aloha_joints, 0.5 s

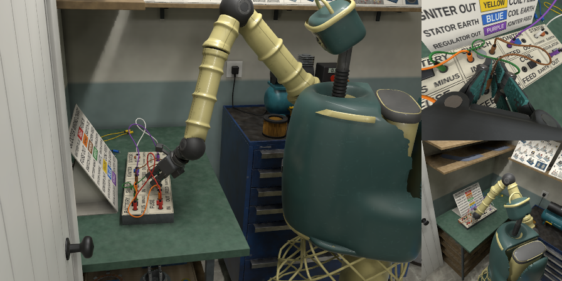R joints 142 -10 38 123 -103 -52 147, 651 46 83, 66 -26 -70, -37 -93 0, 11. Torso joints 595. Base. Camera 211 1372 813, 16 -91 -38, -98 -19 4
[2.478, -0.168, 0.667, 2.154, -1.800, -0.914, 2.565, 0.10, 0.595, 0.000, 0.000, 0.000]

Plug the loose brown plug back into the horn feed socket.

[2.490, -0.173, 0.690, 2.172, -1.777, -0.916, 2.568, 0.06, 0.595, 0.000, 0.000, 0.000]
